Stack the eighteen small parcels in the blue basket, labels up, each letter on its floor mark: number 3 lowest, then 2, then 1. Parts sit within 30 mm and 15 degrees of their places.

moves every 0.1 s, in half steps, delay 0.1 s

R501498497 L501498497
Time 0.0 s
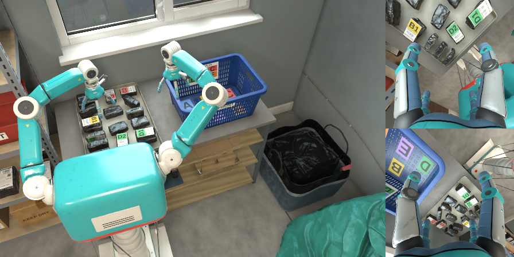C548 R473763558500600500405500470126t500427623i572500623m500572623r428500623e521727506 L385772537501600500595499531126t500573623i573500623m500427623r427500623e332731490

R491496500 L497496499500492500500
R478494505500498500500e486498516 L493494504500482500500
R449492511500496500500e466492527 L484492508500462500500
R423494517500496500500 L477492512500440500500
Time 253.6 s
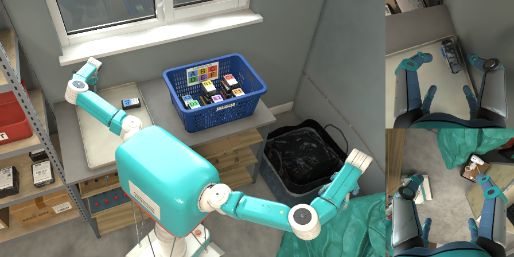C548 R640783424500600501502501400122t500433623i567500623m500568623r433500623e589751377 L337823630458588521428453551085t500550623i549500623m500451623r450500623e362758549

L462518527517474498500
L484506513509488500500
L495500503
hold
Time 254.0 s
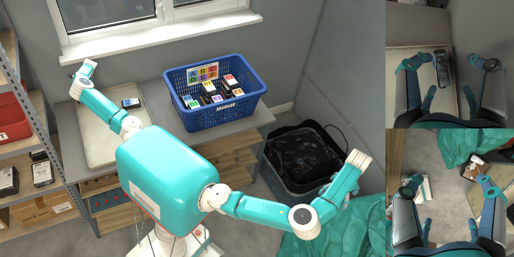C548 R640783424499600500502500400122t500433623i567500623m500568623r433500623e589751377 L331825634456587522422451538085t500550623i549500623m500451623r450500623e364759553

hold
hold
hold
L504512503500500504500t500507500i507500500m500493500r493500500
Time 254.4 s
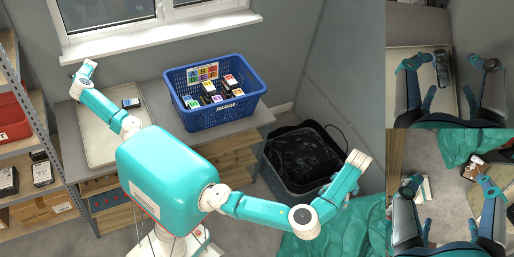C548 R641783424499600500502500400122t500433623i567500623m500568623r433500623e589751377 L331825634456587522422451538085t500550623i550500623m500451623r450500623e364759553

L508532507502500508500
L512556510502502512500
L514572509501500515500i503500500m500497500
L511572508501500511500
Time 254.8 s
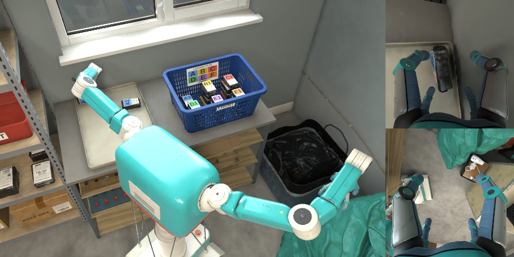C548 R641783424499600500502500400122t500433623i567500623m500568623r433500623e589751377 L334837636449582523427444538098t500556623i556500623m500444623r444500623e368761558

L505562504501500506500
L500542500
L499524498
L499508498
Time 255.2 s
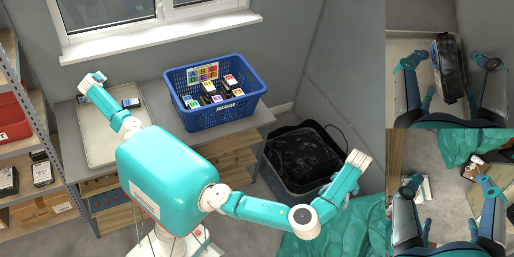C548 R641783424499600500502500400122t500433623i567500623m500568623r433500623e589751377 L334847637446581524428441538098t500556623i557500623m500445623r444500623e372764563

Lm500498500
hold
Lm500496500
Lm500495500
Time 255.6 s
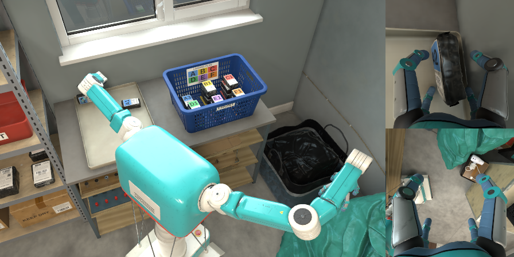C548 R641783424499600500502500400122t500433623i567500623m500568623r433500623e589751377 L334847637447581524428442538096t500556623i557500623m500446623r444500623e372764564

Lm500494500
hold
Lm500493500
hold
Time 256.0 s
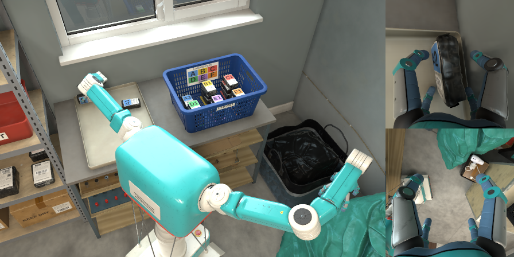C548 R641783424499600500502500400122t500433623i567500623m500568623r433500623e589751377 L334847637447581524428442538097t500556623i557500623m500446623r444500623e372764564

Lm500492499
hold
Lm500491499
Lm500491499
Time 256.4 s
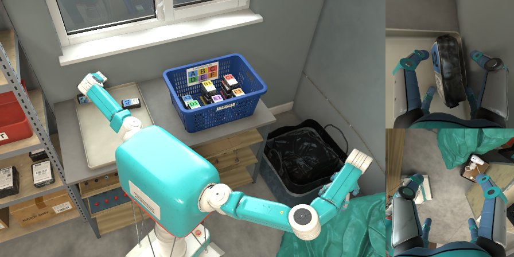C548 R641783424499600500502500400122t500433623i567500623m500568623r433500623e589751377 L334847637447581524428442538097t500556623i557500623m500446623r444500623e372764563

Lm500490499
hold
Lm500490499
Lm500490499
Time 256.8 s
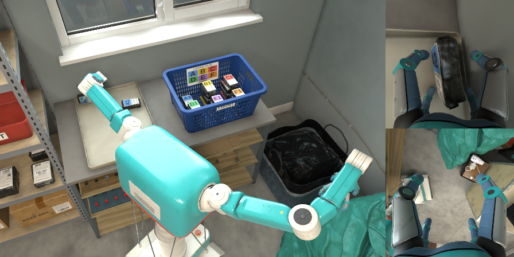C548 R641783424499600500502500400122t500433623i567500623m500568623r433500623e589751377 L334847637447581524428442538098t500556623i557500623m500445623r444500623e372764563

Lm500489499
hold
hold
hold
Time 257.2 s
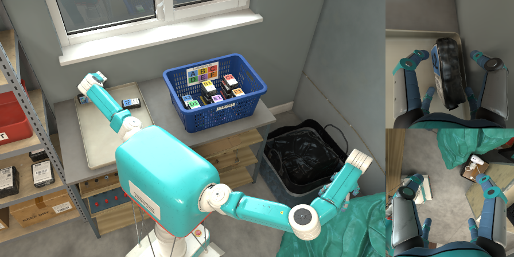C548 R641783424499600500502501400122t500433623i567500623m500568623r433500623e589751377 L334846637447581524428442537099t500556623i557500623m500444623r444500623e372764563

Lm500489498
hold
hold
hold
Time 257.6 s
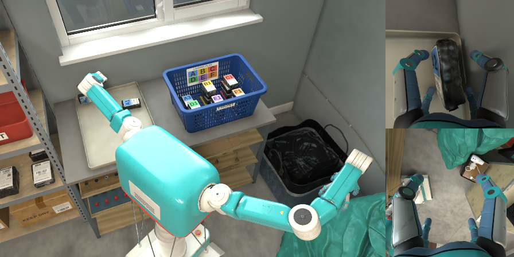C548 R641783424499600500502501400122t500433623i567500623m500568623r433500623e589751377 L334846637447581524428442537100t500556623i557500623m500443623r444500623e372764563

hold
R498496501
hold
hold
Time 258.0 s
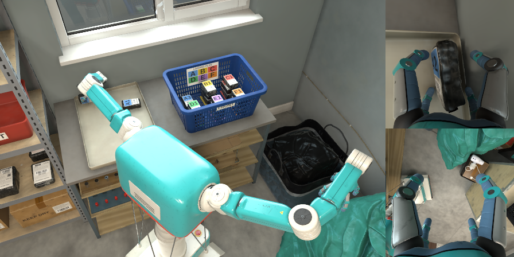C548 R641783424499600500502500400122t500433623i567500623m500568623r433500623e589751377 L334846637447581524428442538100t500556623i557500623m500443623r444500623e372764563

hold
hold
Lm500491499
hold
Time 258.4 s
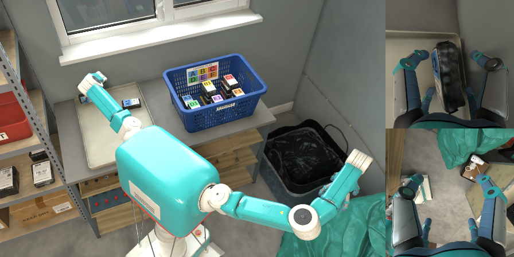C548 R641783424499600501502501400122t500433623i567500623m500568623r433500623e589751377 L334846636447581524428442538101t500556623i557500623m500442623r444500623e372764563

hold
hold
hold
Lm500492499
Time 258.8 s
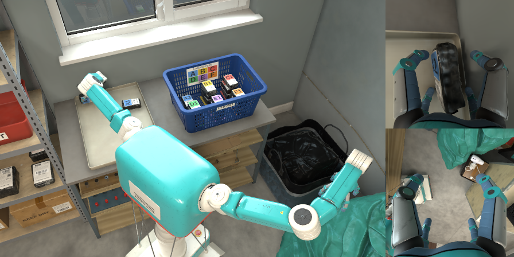C548 R641783424499600501502501400122t500433623i567500623m500568623r433500623e589751377 L334846636447581524428442538101t500556623i557500623m500442623r444500623e372764563

hold
hold
hold
Lm500493500
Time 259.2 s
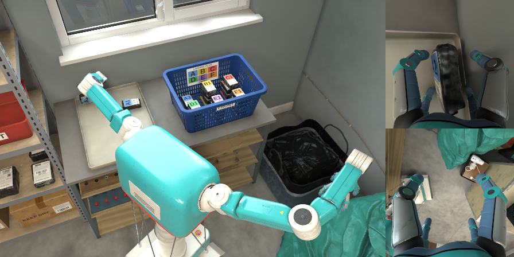C548 R641783424499600501502501400122t500433623i567500623m500568623r433500623e589751377 L334846636447581524428442538101t500556623i557500623m500442623r444500623e372764563

hold
hold
L498508501t500493500i493500500m500504500r507500500
Lt500488500i488500500m500511500r512500500
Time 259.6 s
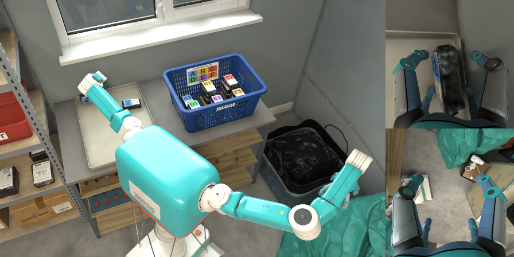C548 R641783424499600501502501400122t500433623i567500623m500568623r433500623e589751377 L335846636447582524428442538099t500555623i556500623m500443623r445500623e372764563

Li488500500m500511500r512500500
Lt500493500i488500500m500512500r512500500
Lt500496500i488500500m500498500r512500500
Lt500497500i488500500r498500500
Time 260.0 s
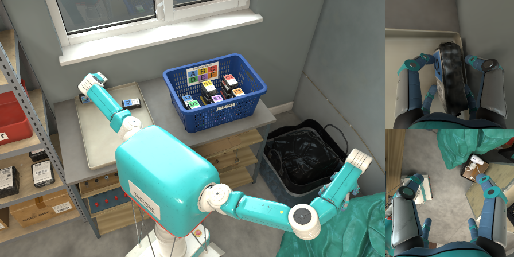C548 R641783424499600500502500400122t500433623i567500623m500568623r433500623e589751377 L334848637446581524428442538077t500544623i542500623m500454623r458500623e372765564

Lt500495500i488500500
Lt500499500i499500500m500502500r502500500
Lt500494499i493500498m500512499r513500498
Lt500488498i485500496m500520498r522500496
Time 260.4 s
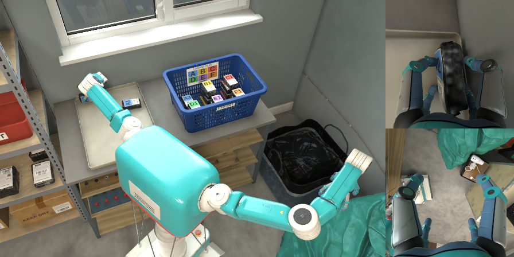C548 R641783424499600500502500400122t500433623i567500623m500568623r433500623e589751377 L334847637446581524428441538076t500543623i538500624m500454623r460500623e372765564

L500494500t500485497i479500493m500522496r521500495
L500488500i479500493m500517497r514500497
L501472497498502501500m501515497
L509454491496506502500i480500494m501515497
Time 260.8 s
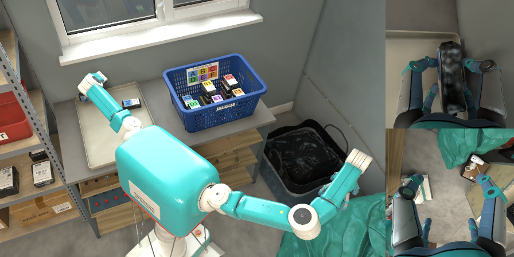C548 R640783425499600500502500400122t500433623i567500623m500568623r433500623e589751377 L335845637446581524429441538065t500538622i536500623m500460623r466500622e371764563

L531444477489516506500m501514497r514501497
L553444463480528510500i480501494m502514497r514501497
L577452449470542516500i480501494m502514497r514501497e466484448
L593462436463552519500i480501494m502514497r514501497
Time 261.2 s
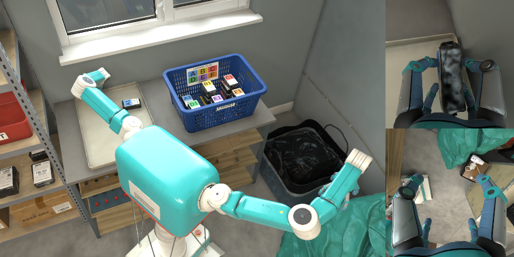C548 R640783424499600500502500400122t500433623i567500623m500568623r433500623e589752378 L346834629445580523443444560065t500538622i536500623m500460623r466500622e364759553

L602470431460556519500i480501494m503514497r514501497
L604478428458556519500i480501494m503514497r514501497
L606488427457556520500i480502494m503514497r514502497
L608494426454556520500i480502494m504514497r514502497
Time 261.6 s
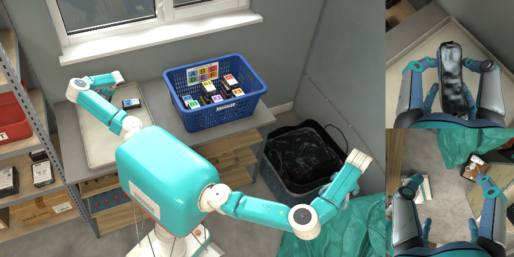C548 R641783424500600500502500400122t500433623i567500623m500568623r433500623e589752378 L368829614443579523483462591065t500538622i536500623m500460623r465500622e362757547

L608502426454556520500i480502494m504514497r514502497e513508525
L608508426454556520500i480502494m504514497r514502496
L608514426453556518500i480502493m505513497r514502496
L603520426453554518500i479502493m505513497r514502496
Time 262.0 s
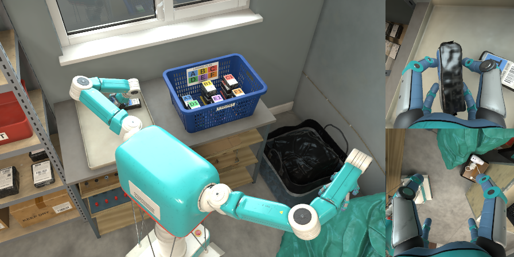C548 R640783424500600500502500400122t500433623i567500623m500568623r433500623e589752378 L392831598440578521528496596065t500538622i536500623m500460623r466500622e366758555

L596524434456550516500i479502494m505513498r513503497
L585526442462542513500i479503493m505513497r513503497
L561522457472530510500i480503494m505513498r513503497
L537514472483520507500i480503494m505513497r513503497
